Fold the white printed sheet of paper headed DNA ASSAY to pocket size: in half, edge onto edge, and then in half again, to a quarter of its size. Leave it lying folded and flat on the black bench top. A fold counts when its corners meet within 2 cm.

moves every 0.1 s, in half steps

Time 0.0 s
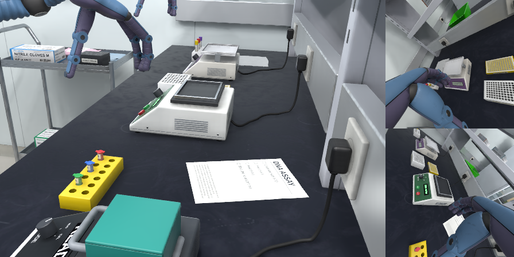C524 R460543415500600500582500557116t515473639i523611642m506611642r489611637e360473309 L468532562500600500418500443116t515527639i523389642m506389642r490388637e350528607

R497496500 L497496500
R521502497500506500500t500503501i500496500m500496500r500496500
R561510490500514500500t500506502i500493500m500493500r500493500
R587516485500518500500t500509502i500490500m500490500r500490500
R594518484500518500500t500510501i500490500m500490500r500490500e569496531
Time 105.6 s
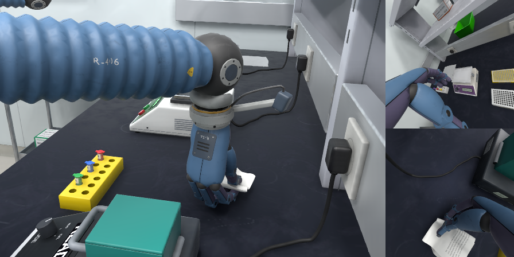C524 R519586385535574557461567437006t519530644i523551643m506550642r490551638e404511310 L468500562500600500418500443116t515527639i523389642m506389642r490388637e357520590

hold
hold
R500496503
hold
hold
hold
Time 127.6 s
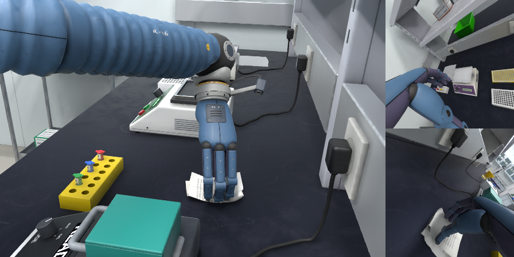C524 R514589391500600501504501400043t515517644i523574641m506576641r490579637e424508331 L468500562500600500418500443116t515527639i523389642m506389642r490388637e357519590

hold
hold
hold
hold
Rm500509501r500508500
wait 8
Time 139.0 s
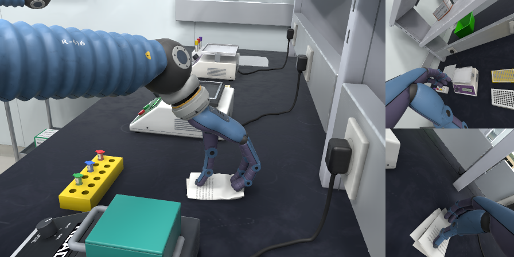C524 R513587392499600499600501504049t516510644i523574642m506573642r490575637e400510307 L469500562500600500418500443116t515527639i523389642m506389642r490388637e357519590

R497462497
R497460494
R498458491
R498460491
R497472494
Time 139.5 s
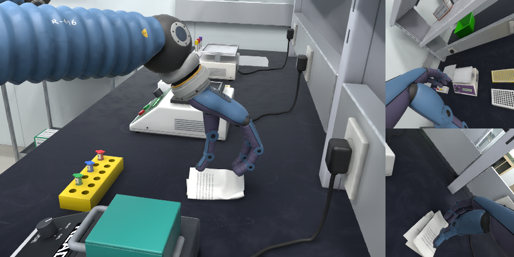C524 R513578390499600500600501504049t516510644i523574642m506573642r490575637e398510306 L468500562500600500418500443116t515527639i523389642m506389642r490388637e357519590

R497488497
hold
hold
R497496500501486499500
R497494500501470499500
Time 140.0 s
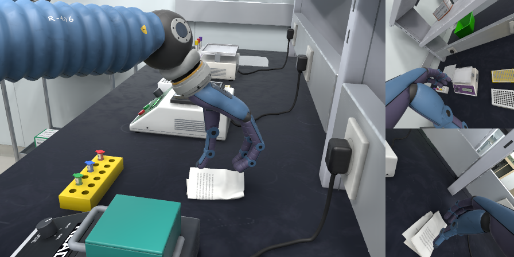C524 R513577389499600500599501511049t516510644i523574642m506573642r490575637e397510305 L469500562500600500418500443116t515527639i523389642m506389642r490388637e357519590

R496494498500464500500
R497496500500466500500
R497496500501466499500
R497494500501464499500
R497494500500464500500
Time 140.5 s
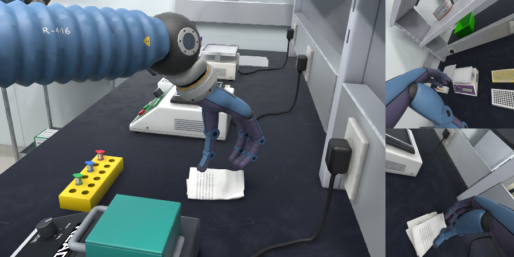C524 R513577389499600500590501543049t516510644i523574642m506573642r490575637e395509304 L468500562500600500418500443116t515527639i523389642m506389642r490388637e357519590

R497496500500466500500
R496496501500466500500
R496496498500466500500
R496496498501466499500
R497496500501468499500
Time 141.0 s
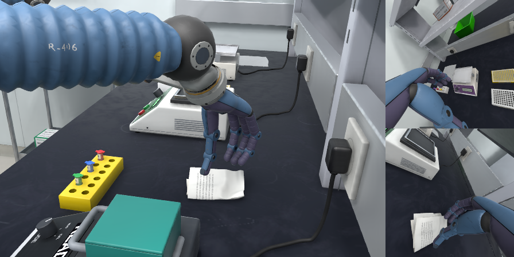C524 R513577389500600500572500569049t516510644i523574642m506573642r490575637e395509304 L468500562500600500418500443116t515527639i523389642m506389642r490388637e357519590

R496496501500478500500
hold
hold
hold
R497496500500486500500
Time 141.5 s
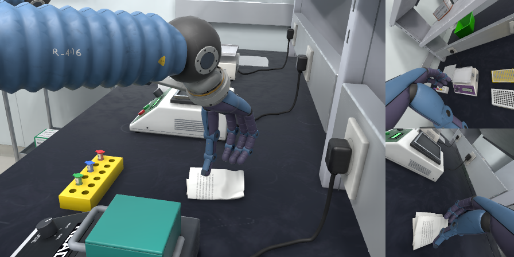C524 R512577389500600500567500575049t516510644i523574642m506573642r490575637e396509304 L468500562500600500418500443116t515527639i523389642m506389642r490388637e357519590

R497498500500470500500
R497500503500462500500
R497500503500462500500
R496498501500464500500
R496498501500464500500
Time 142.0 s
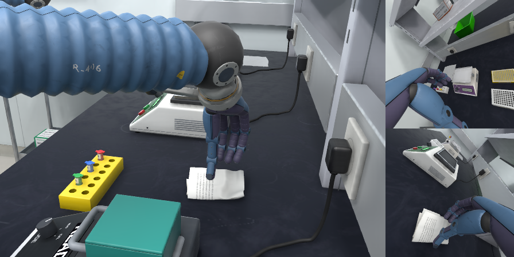C524 R512578389500600500538500592049t516510644i523574642m506573642r490575637e399509307 L468500562500600500418500443116t515527639i523389642m506389642r490388637e357519590

R496498501500462500500
R496498501500462500500
R496500501500464500500
R497500503500466500500
R497498503500478500500
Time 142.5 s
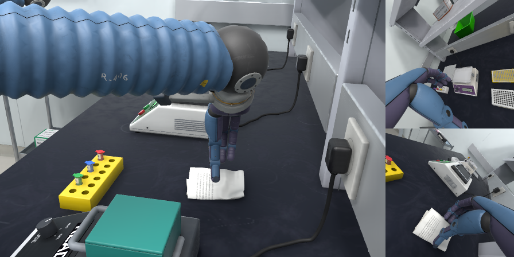C524 R512579390500600500506500600049t516510644i523574642m506573642r490575637e405509311 L468500562500600500418500443116t515527639i523389642m506389642r490388637e357519590

R497496500
hold
hold
Rt500502500i500511500m500510500r500509500
Ri500512500m500513500r500512500
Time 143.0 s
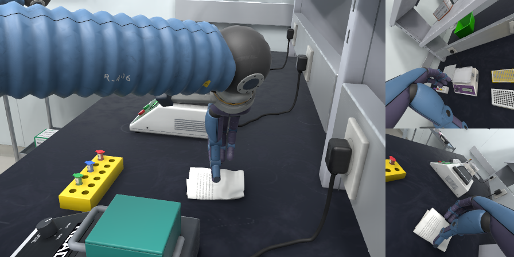C524 R512579389500600500505500600051t516511644i523576642m506576642r490577637e406509312 L468500562500600500418500443116t515527639i523389642m506389642r490388637e357519590

hold
hold
Ri500501500
hold
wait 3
R499510496499500501500
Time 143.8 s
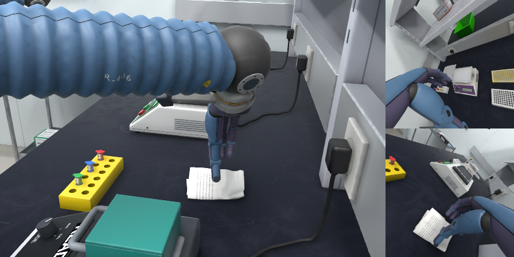C524 R512579389500600500505500600059t516512644i523586642m506586642r490586637e406509312 L468500562500600500418500443116t515527639i523389642m506389642r490388637e357519590

R498526491498500504500
R497530494500500506500
R497526500498500504500
R498522504
R498516507
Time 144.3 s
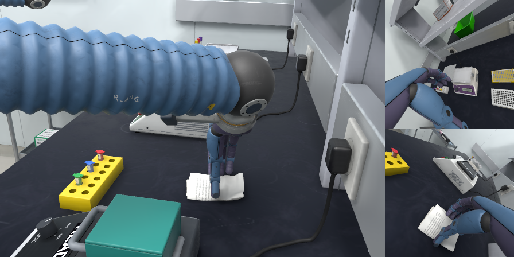C524 R512588389496600499505501600059t516512644i523586642m506586642r490586637e408510313 L468500562500600500418500443116t515527639i523389642m506389642r490388637e357519590

R497512506
R497510506e512498510
R497504503e514498509
Re511498509
hold
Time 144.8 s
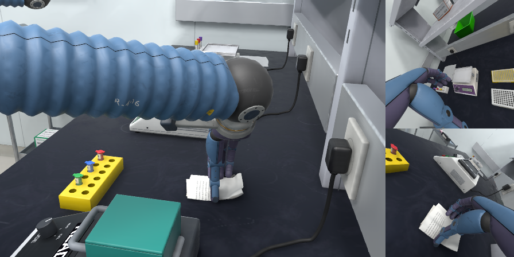C524 R512590389497600499505502600059t516512644i523586642m506586642r490586637e409510314 L468500562500600500418500443116t515527639i523389642m506389642r490388637e357519590

hold
Ri500491500m500491501r500491500
Ri501487500m500489501r500488501
Ri500487500m500488500r500488500
Ri500491500m500488500r500491500
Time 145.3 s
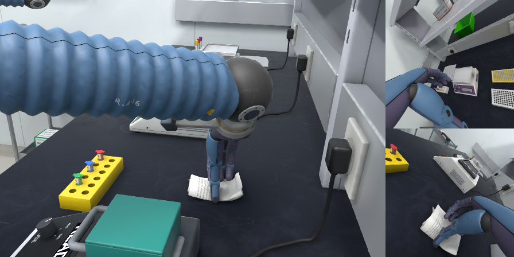C524 R512589390497600499505501600049t516511644i523573643m506576642r490575638e409510314 L468500562500600500418500443116t515527639i523389642m506389642r490388637e357519590

hold
Rt500501500
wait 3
R497496500t498498500i500506500m500503499r500504500
R497492500t498493499i500511499m500507499r500509500
R497484500t498489498i500514499m501512498r500513499
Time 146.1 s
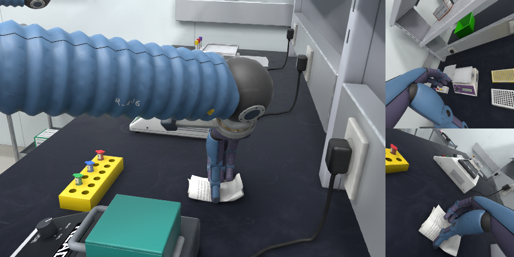C524 R512589390497600499505501600049t516509644i523572642m506573642r490574638e409510314 L468500562500600500418500443116t515527639i523389642m506389642r490388637e357519590

R496476501t499488498i500511500m500512500r500511500
R496468501t500490498i500509500m500510500r500509500
R496464501500502500500t501490499i500508501m500509501r500508500
R497464500500510500500t501491501i500509500m500509500r500509500
R496468498501516499500t500491500i500508500m500508500r500508500
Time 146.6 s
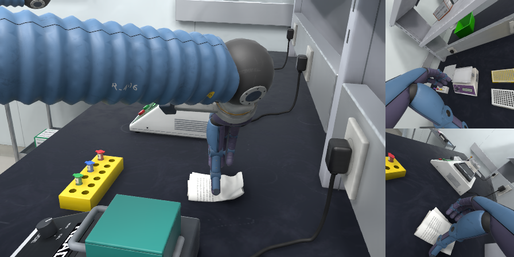C524 R512582390497600499508501600085t515492642i523592643m506592642r490592637e407509313 L468500562500600500418500443116t515527639i523389642m506389642r490388637e357519590

R497476497501524499500t500495500
R497482497499532499500t500495498
R497488497499536499500
R496488498500538497500t500498499
R496488498500538497500
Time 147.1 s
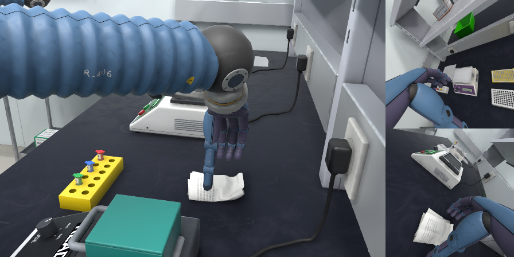C524 R512579389498600500536501593096t515486642i523596642m506597642r490597637e401509308 L468500562500600500418500443116t515527639i523389642m506389642r490388637e357519590

R497488497500538497500t500501499
R496490498500536497500
R496490498500536497500
R497490497499538499500
R497492500499538499500e492506497
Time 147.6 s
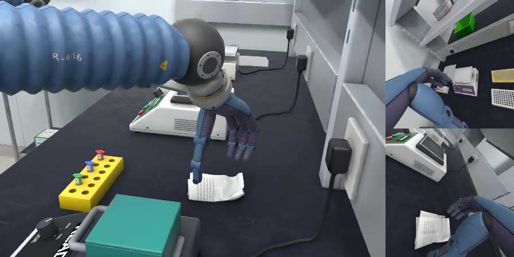C524 R512577388499600500566501575095t515487641i523596642m506597642r490597637e396509304 L468500562500600500418500443116t515527639i523389642m506389642r490388637e357519590

R497494500500538500500e493506498
R497496497500538500500
R499494499501538499500
R496498498500538500500
R496498498500538500500
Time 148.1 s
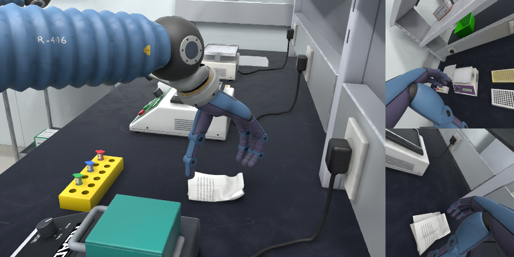C524 R512577387499600500588501547095t515487641i523596642m506597642r490597637e394510303 L468500562500600500418500443116t515527639i523389642m506389642r490388637e357519590

R497498500499538499500
R497498500499538499500
R497498500500538500500
R497496500500538500500
R497496497500534500500
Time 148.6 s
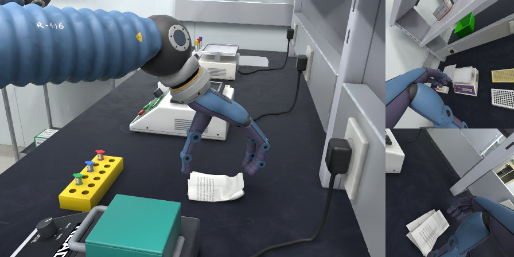C524 R512578387499600500599501517095t515487641i523596642m506597642r490597637e395509303 L468500562500600500418500443116t515527639i523389642m506389642r490388637e357519590

R497496500500522500500
hold
hold
R497496500
Rt500503502i500494500m500494500r500495500
Rt500504503
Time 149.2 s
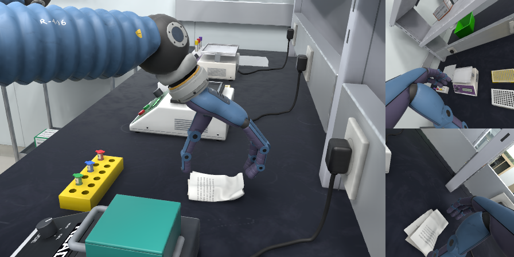C524 R512578387499600500600501504093t515487642i523595642m506595642r490596637e396509304 L468500562500600500418500443116t515527639i523389642m506389642r490388637e357519590

Rt500504502
Rt501505501i500499500
Rt501505501r500499500
Rt501506500
Rt500503498
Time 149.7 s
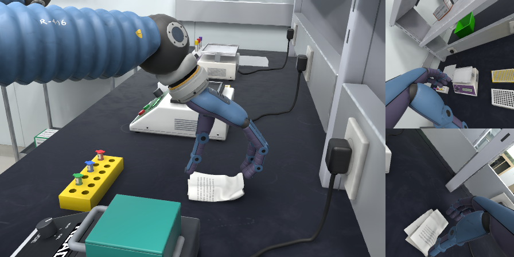C524 R512578387499600500600501504082t516494645i523591642m506591642r490592637e396509304 L468500562500600500418500443116t515527639i523389642m506389642r490388637e357519590

Rt500499497
Rt500497497
hold
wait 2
R493510501501500499500
R490524501504498499500
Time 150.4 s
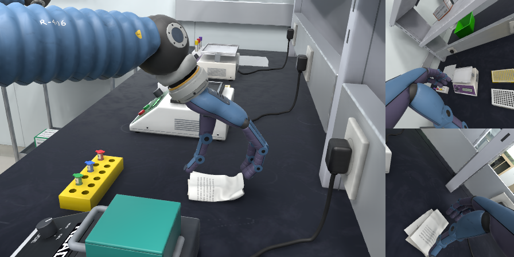C524 R512579387500600501600500504084t516492641i523591642m506591642r490592637e395509304 L468500562500600500418500443116t515527639i523389642m506389642r490388637e357519590

R493528501
R499524501503500500500
R501522501
R504520502
R504516502
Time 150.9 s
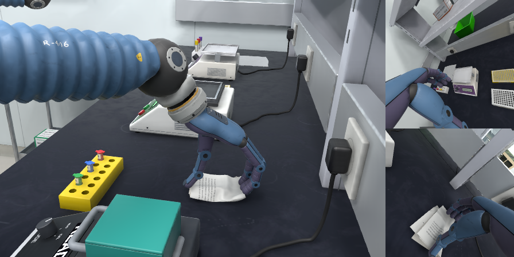C524 R512586387499600503600500505084t516492641i523591642m506591642r490592637e396510304 L468500562500600500418500443116t515527639i523389642m506389642r490388637e357519590

R503512500
R500510500
R500508500
hold
hold
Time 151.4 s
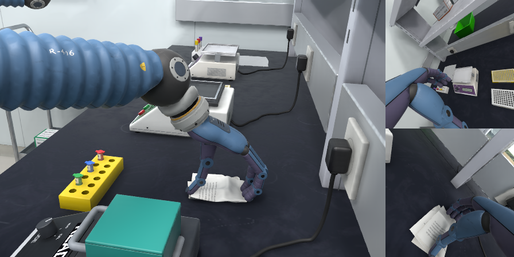C524 R513590387500600503600500505084t516492641i523590642m506590641r490592637e397510305 L468500562500600500418500443116t515527639i523389642m506389642r490388637e357519590

hold
Ri500487500m500488501r500486500
hold
R494500500m500489500
hold
hold
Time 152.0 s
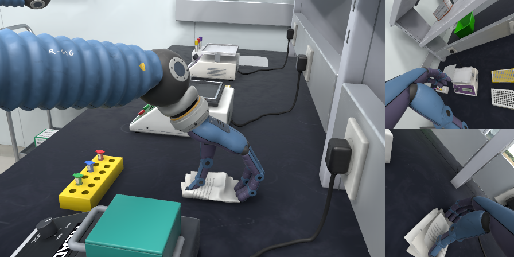C524 R513590387500600503600500505072t516491641i523578642m506578642r490579638e397510305 L468500562500600500418500443116t515527639i523389642m506389642r490388637e357519590

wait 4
Ri500517500m500515501r500516500
hold
Ri500516500m500515500r500515500
Rm500509500
hold
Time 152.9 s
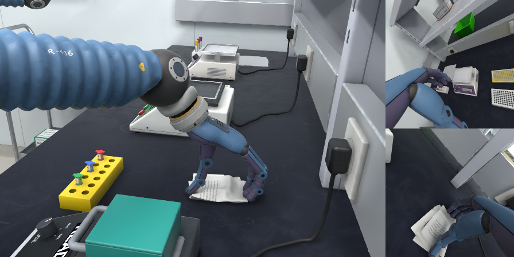C524 R513590387500600503600500505087t516492641i523596642m506592641r490596638e397510305 L468500562500600500418500443116t515527639i523389642m506389642r490388637e357519590

hold
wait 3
R497500500501500499500
R496502501502500496500
hold
hold
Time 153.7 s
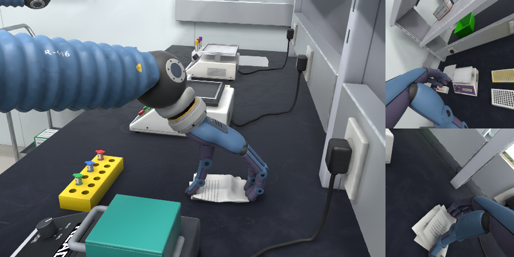C524 R513590387502600504600498505090t516492641i523597642m506596642r489598638e396510304 L468500562500600500418500443116t515527639i523389642m506389642r490388637e357519590

hold
Ri500486500m500486500r500486500
Rm500485500
Rt501505499m500488499
Rt500505502
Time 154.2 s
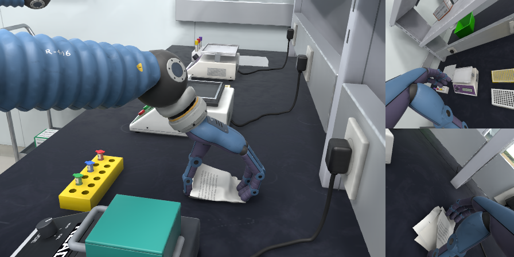C524 R513590387501600504600498505080t515489643i523584642m506584642r489585638e396510305 L468500562500600500418500443116t515527639i523389642m506389642r490388637e357519590

R497504500
Rt501512500
Rt501511500
Rt502513500
Rt501506501
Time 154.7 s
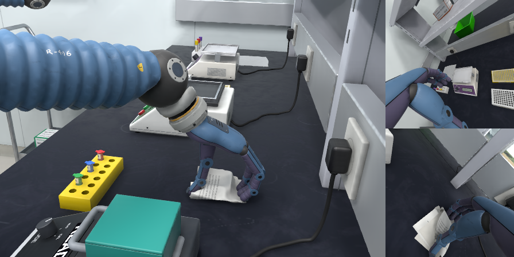C524 R513590387501600504600499505073t516495642i523584642m506583641r489584638e396510305 L468500562500600500418500443116t515527639i523389642m506389642r490388637e357519590

Rt500499500
Rt499496499
Rt499496499
hold
hold
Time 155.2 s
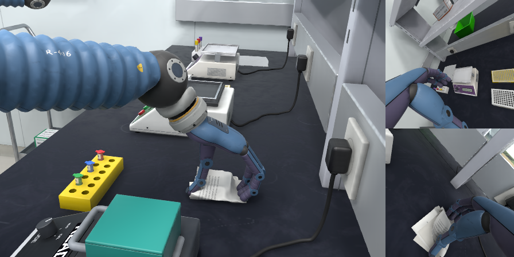C524 R513590387502600504600498504076t516492641i523583642m506582641r489584638e396510305 L468500562500600500418500443116t515527639i523389642m506389642r490388637e357519590

hold
R497500500499500499500t499503501i500505500m500506501r500506500
R497496500t499500500i500510500m500511501r500510499
R496494501t498496503i499514500m500516501r500515499
R496492501t499496499m500516501r500511499
R497488500t499490495i500504500m500507500r500505500
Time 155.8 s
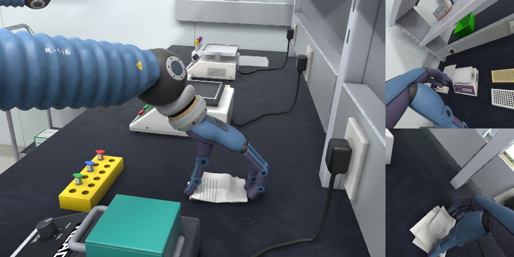C524 R513589387502600503600498504094t514489643i523597642m506599642r489598637e396510304 L468500562500600500418500443116t515527639i523389642m506389642r490388637e357519590

R497484500t500493494m500499500r500500501
R497476500t501498500m500496500
R496470498t501502500i500499500m500497500r500499500
R497464497499500501500
R497458497497500503500
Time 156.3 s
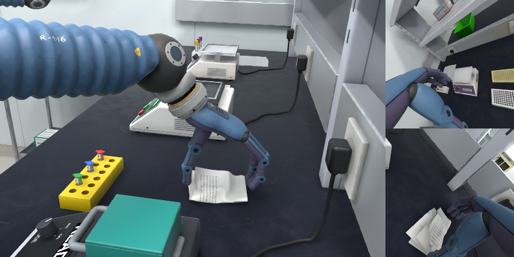C524 R513584387502600503600498505097t515486641i523597642m506597642r489598637e395509304 L468500562500600500418500443116t515527639i523389642m506389642r490388637e357519590

R497454497494500503500
R499454496494500503500
R499468499
hold
R497496500
hold
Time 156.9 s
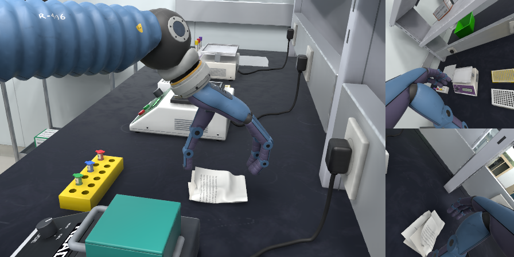C524 R513576386500600500600500504097t515486641i523597642m506597642r489598637e395509304 L468500562500600500418500443116t515527639i523389642m506389642r490388637e357519590

hold
hold
Rt500504503i500484500m500485500r500484500
hold
Rt501504502m500488500
Rt501505501
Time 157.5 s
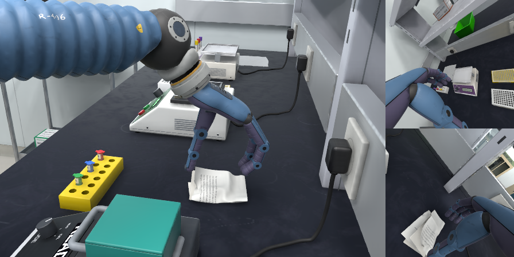C524 R513576386500600500600500504077t515490644i523581642m506582642r489582637e395509304 L468500562500600500418500443116t515527639i523389642m506389642r490388637e357519590

Rt501505500
Rt501506500
Rt501508499
Rt501508499
Rt500505499
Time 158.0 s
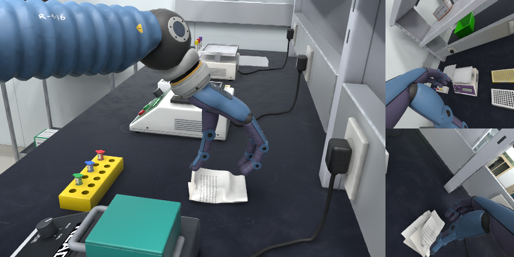C524 R513576386500600500600500504067t517500643i523581642m506582642r489582637e395509304 L468500562500600500418500443116t515527639i523389642m506389642r490388637e357519590

hold
hold
hold
R498510507503488500500
R501524513504478499500
R501532513504478499500
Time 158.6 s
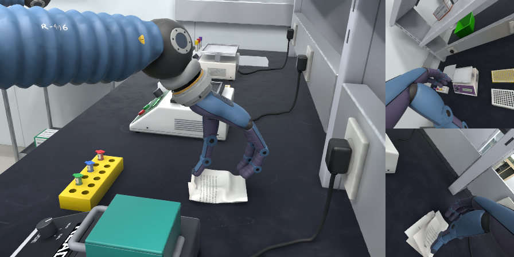C524 R513580387500600502599500515066t516501643i523581642m506582642r489582637e395509304 L468500562500600500418500443116t515527639i523389642m506389642r490388637e357519590

R500528511503484500500
R497524508503490500500
R497522506501494499500
R497518506
R497516506
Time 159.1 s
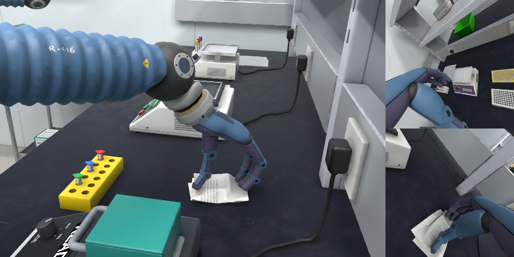C524 R514587389500600503598499521066t516501643i523581642m506582642r489582637e397509305 L468500562500600500418500443116t515527639i523389642m506389642r490388637e357519590

R496514504
R496512501
R496504501
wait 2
R497500500
hold
R497500500501500501500
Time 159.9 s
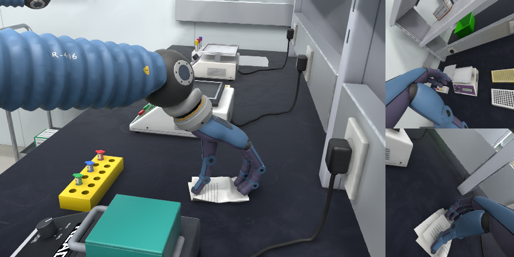C524 R513590390500600503598499521066t516500643i523581642m506582642r489582637e397510305 L468500562500600500418500443116t515527639i523389642m506389642r490388637e357519590

R497502500500500503500
hold
hold
Rt500493499i500508500m500508500r500508500
hold
